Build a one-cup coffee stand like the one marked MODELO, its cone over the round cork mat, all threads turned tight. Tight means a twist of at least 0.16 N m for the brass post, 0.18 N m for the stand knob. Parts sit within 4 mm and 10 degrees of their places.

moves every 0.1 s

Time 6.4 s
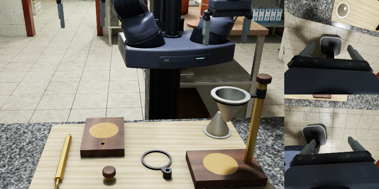C526 R453555488500600500402500480110e460466561 L561564475500600500402500480110e592472539

R501499501 L501499501
B502497499
B507489496
B514478493
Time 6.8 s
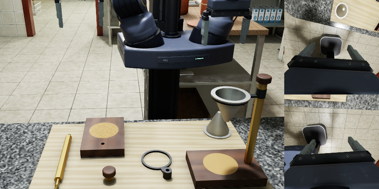C526 R451554487500600500402500481110e459466559 L558563473500600500402500481110e591472537

B522467489
B527458486
B531450484
L498500500 B533447483
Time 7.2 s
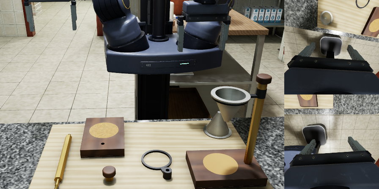C526 R434555477500600500401500485110e443466549 L541564459500600500401500485110e575472522

B535445482
B534446483
B531451484
B528455485
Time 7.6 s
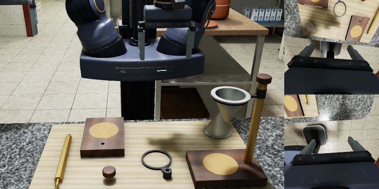C526 R406555462500600500400500490110e422466535 L512564439500600500400500490110e552472502

B523463488
B517473491
B510486495
hold
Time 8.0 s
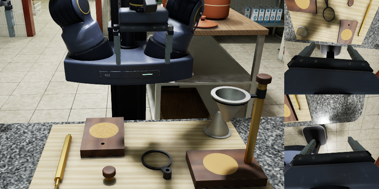C526 R395555457501600500400501492110e411466529 L500564431500600500400500492110e540472492

hold
hold
hold
hold
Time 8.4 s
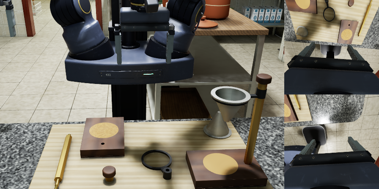C526 R395555457500600500400500492110e411466528 L500564432500600500400500492110e539472491

hold
hold
R507504495500500500460 L497500494502501505460
R515509488500500500460 L493500486505501511460
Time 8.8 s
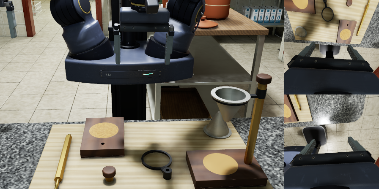C526 R397556456500600500400500492110e411466527 L499564430495600502400496493110e540473490

R524516479500500500460 L490500481509502518460
R531521473 L487499480511502525500
R536524469499499500460 L486499478512503530460
R539525467499499500460 L485497477513503532460
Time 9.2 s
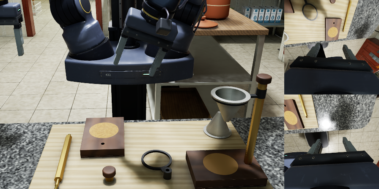C526 R408564446500600501400500492074e407468514 L494564422466592517406466493077e547482478

R538525466499500500466 L486496478513503531460
R539526466 L487496479511502528473
R538526467 L490497482508501520500
R538526466 L492497486505501513500
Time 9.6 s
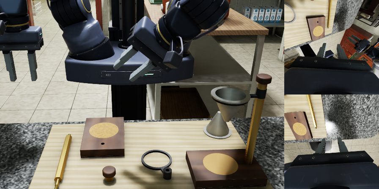C526 R425576431500600500400500492040e407473494 L489562412435569531425435488036e553498464

R538526466 L496498493502500507500
R538526467499499500500 L499500498
R538526467
R537527466
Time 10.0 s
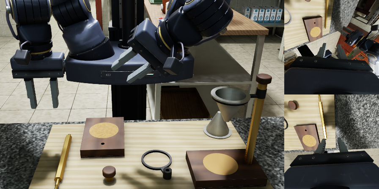C526 R443589414500600500400500491040e414482474 L488562410431564533429430487036e554501462

R532529471
R524529479
R513524489 L500499502
R505518496
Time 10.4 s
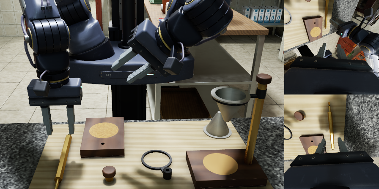C526 R451599406500600500400500491040e422492461 L488562410431564533429430487036e554501462

R500510500
R499504501
R500501501500500500500
hold
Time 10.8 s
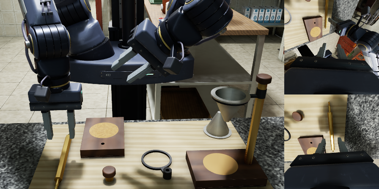C526 R452602406500600500400500491040e422493459 L488562410431564533429430487036e554501462

R500499501
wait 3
L500499502
R500499502 L500498502
hold
hold
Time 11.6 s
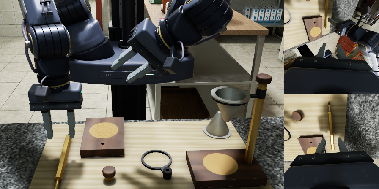C526 R451602406500600500400500491040e422493460 L488562410431564533429430487036e554501462

R500499501
hold
R500505501
R500515501
R500524502
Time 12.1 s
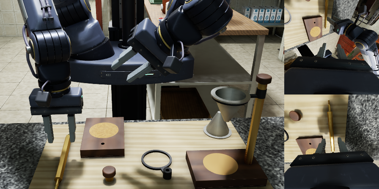C526 R451605406500600500400500491040e422495458 L488562410431564533429430487036e554501462

R500528501
R500527501
R500522501
R500513501
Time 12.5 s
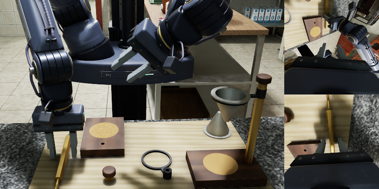C526 R451617407500600500400500491040e424501454 L488562410431564533429430487036e554501462

R500505501
hold
hold
R501499501500500500467
hold
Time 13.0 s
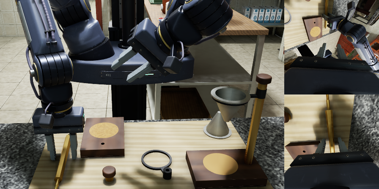C526 R451618407500600500400500491040e424501453 L488562410431564533429430487036e554501462

hold
hold
hold
hold
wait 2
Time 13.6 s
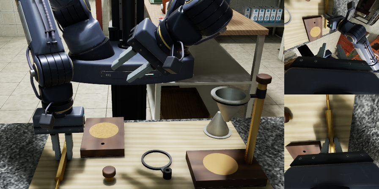C526 R452618407500600500400500491017e424501453 L488562410431564533429430487036e554501462

R500489501
R501479501500498499500
R504468503500488492500
R507463507501476484500e457495516
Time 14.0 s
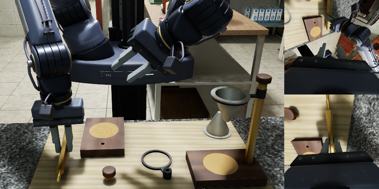C526 R452612407502600500401502488017e420498456 L488562410431564533429430487036e554501462

R511463511499466477500e445503518
R516467515495461472500
R519470518491459469500
R520470519487460468500
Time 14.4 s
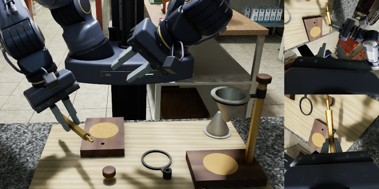C526 R458597413539592507431534436017e398501464 L488562410431564533429430487036e554501462

R519471519484464469500
R516473517484471472500
R513478514487480479500
R509483511492489488500
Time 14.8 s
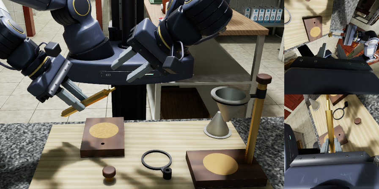C526 R465586419568573512479534408017e382512470 L488562410431564533429431487036e554501462

R506490507496495495500
R503495503499498498500
R502498502
hold
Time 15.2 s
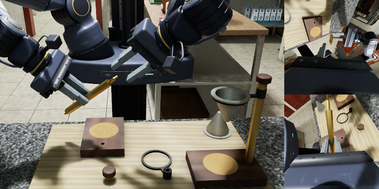C526 R466584421571570513486532406017e380513471 L488562410431564533429431487036e554501462

hold
hold
L493507506
L484516510
L476522513
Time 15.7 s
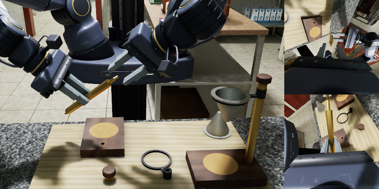C526 R466584421571570513485532406017e380513471 L484565412431564533429431487036e553501462

L474524514500500501500
L478521512
L485514509
L493506505
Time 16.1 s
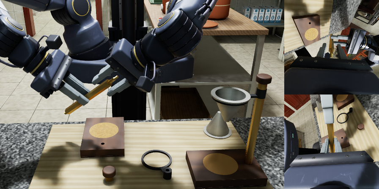C526 R466584421571570513485532406017e381513471 L475574416430564533430430487036e550503460

hold
L501499501
L501499501500500500471
hold
hold
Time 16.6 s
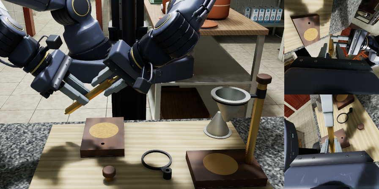C526 R466584421571570513485532406017e381513471 L474574417430564533430430487022e550503460

hold
R501498501
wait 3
R501499501500500500523
hold
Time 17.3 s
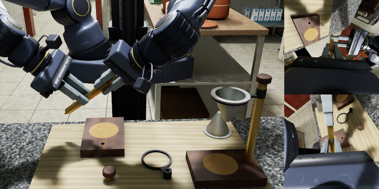C526 R466584421571570513485532406017e380513471 L475574417430564533430430487015e550503460

hold
hold
hold
hold
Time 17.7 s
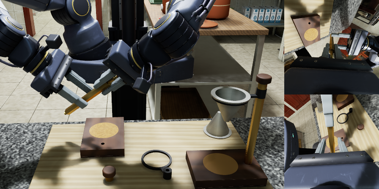C526 R466584421571570513485532406040e381513471 L474575417431564533429430487015e549503460

R496496501 L500497501502497497500
R490489499 L499494501505492491500
R485486501 L499491501508485482500
R484488505 L499491500512476474500
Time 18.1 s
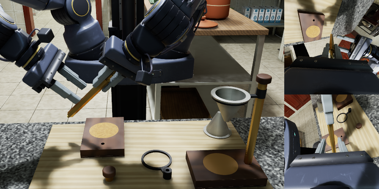C526 R462580421571570513485532406040e379511473 L474573416439574528421447469015e545498462

R489500514 L500490499513468470500
R498516525e490504510 L501490499512462467500
R506530534495493501460e491510504 L501489499509458467500
R509538538486480504500e496512496 L501489499505456469500
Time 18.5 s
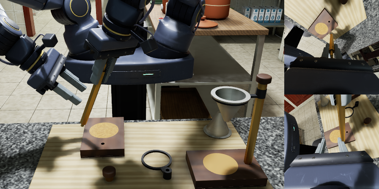C526 R461588432569571514492527404040e376512477 L474569416468594514439491421015e528487472

R509541536480469506500 L501493499501457472500
R507541531479463506500 L501500499498458475500
R504536522482467505500 L501505499496465481500
R502528512489480504500 L502508500496477488500
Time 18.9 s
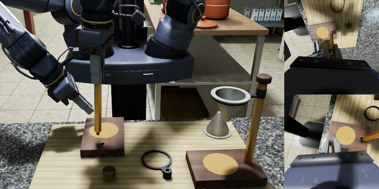C526 R463605443555581523537501407008e377518471 L474570415496600501488501401015e510485481

R502517505496492502500 L503507500498489494500
R501507502499498501500 L502504501499496498500
L501501501
hold
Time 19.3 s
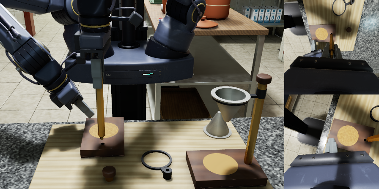C526 R464608443553582523541500409000e378519469 L474572415500600500494500400015e506486482

hold
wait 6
L502498501
hold
hold
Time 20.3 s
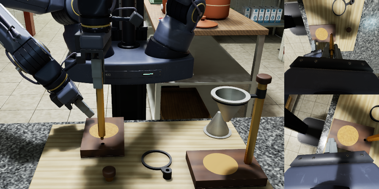C526 R464608443553582523540500408000e378519469 L475572415500600500494500400015e506486481

hold
L501502501
L501505501
L501506501500500499500
L501505502
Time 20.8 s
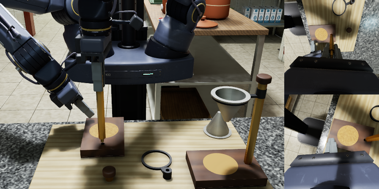C526 R464608443553582523540500408000e378519469 L475574414500600500494500400015e506486481

L501504502
L501504501
L501504501
L501504501
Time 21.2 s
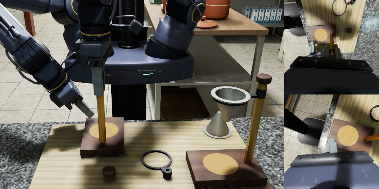C526 R464608443553582523540500408000e378519469 L475577415501600500494500400015e505487480

hold
hold
hold
R501503501 L501500502500524501500
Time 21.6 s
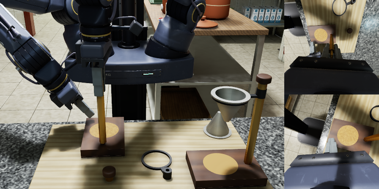C526 R464608443553582523540500408000e378519469 L475577415500600500491500400015e505487480

R501507500 L501500502500548501500
R501508500 L501500502500559500500
R501507500 L501500502500560500500
R501505501 L501500502500560500500
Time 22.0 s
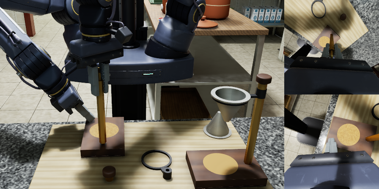C526 R464611443553582523540500408000e378522468 L475577415500600500419500441015e511487477

R501505501 L501500502500559500500
L501500502501560500500
L501500502501558500500
L501500502501560500500
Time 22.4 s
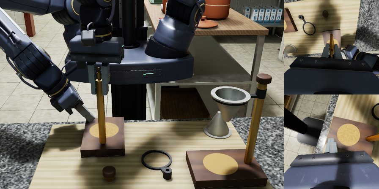C526 R464611443553582523540500408000e378522468 L475577415500600500403500524015e518488473

L502500502501560500500
L502500502501559500500
L502500502501558500500
L502500502501558500500
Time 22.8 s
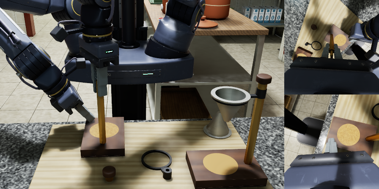C526 R464611443553581523540500409000e378522468 L475577415500600500456500590015e524490470

L502500502500559500500
L502500502500559500500
L502501502500558500500
L502501501500560500500
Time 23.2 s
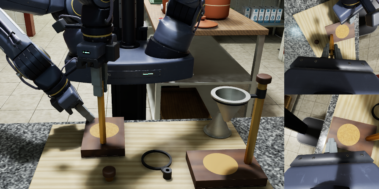C526 R464611443553581523540500409000e378522468 L475577415500600500540500592015e529493466

L502500501500559500500
L502500501500559500500
L502501501500560500500
L501501501500559500500
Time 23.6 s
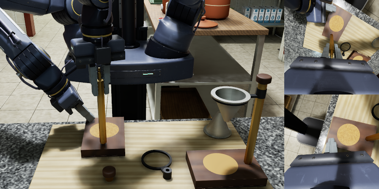C526 R464611443553581523540500409000e378522468 L475577415500600500596500528015e533497463

L501500501500555500500
L501500501500534500500
L501500501500514500500
hold
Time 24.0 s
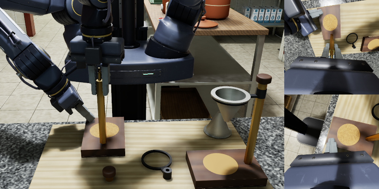C526 R464611443553581523540500409000e378522468 L475577415500600500599500487015e535499461

hold
L501501501500499500512
hold
hold
hold
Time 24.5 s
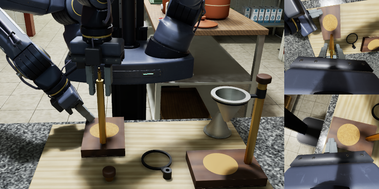C526 R464611443553581523540500409000e378522468 L475577415500600500599500487027e535499461

L501499500500496500500
L501499501500476500500
L501499501499454500500
L500499501499443500500
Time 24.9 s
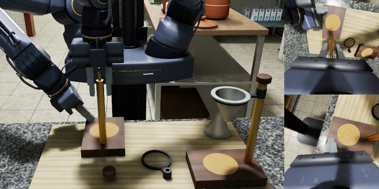C526 R464611443553581523540500409000e378522468 L475578415500600500598500521027e534497462

L500498501500441500500
L501498501500441500500
L501498501500441500500
L501499501500441500500
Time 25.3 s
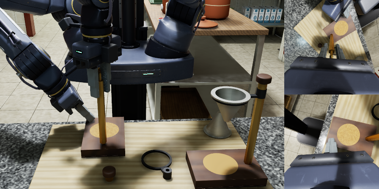C526 R464611443553581523540500409000e378522468 L475577415500600500548500588027e529494466

L501499501500440500500
L500499501499441500500
L501499501500440500500
L501499501500441500500
